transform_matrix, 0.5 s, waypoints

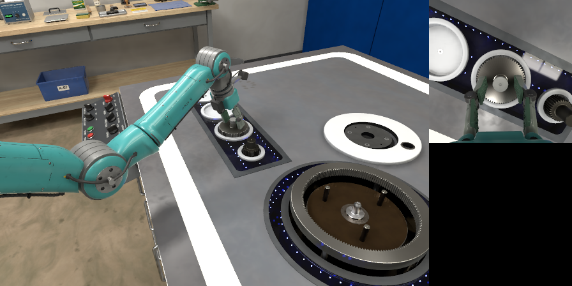R 1080 -250 44, 32 -10 -94, -31 -95 0, 50. Camera 322 -559 538, 73 37 -58, 42 -91 -5
matrix: 0.894 -0.309 0.324 1.080 -0.292 -0.951 -0.102 -0.250 0.340 -0.004 -0.940 0.044; gripper: 0.050

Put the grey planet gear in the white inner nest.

matrix: 0.894 -0.309 0.324 1.072 -0.292 -0.951 -0.102 -0.247 0.340 -0.004 -0.940 0.099
